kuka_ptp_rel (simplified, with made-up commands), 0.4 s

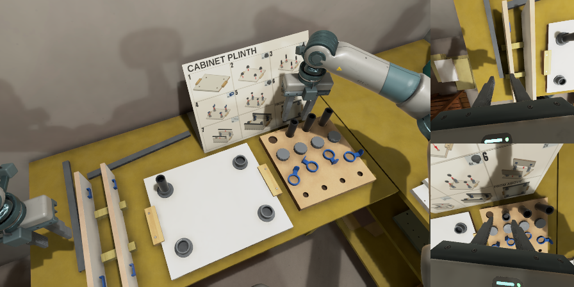R joints 95 46 -83 89 -86 101 -117, 653 -322 139, 0 1 -100, -34 -94 -1, 52. L joints 131 63 -124 108 107 -88 39, 531 422 170, 0 0 -100, 0 -100 0, 44. Torso joints 604. Base. Camera 245 114 817, 50 -19 -84, -37 -93 -1

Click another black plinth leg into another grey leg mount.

R: PTP_REL {A1 -1.07, A2 0.43, A3 -0.15, A4 0.38, A5 -0.68, A6 -0.95, A7 -0.18}
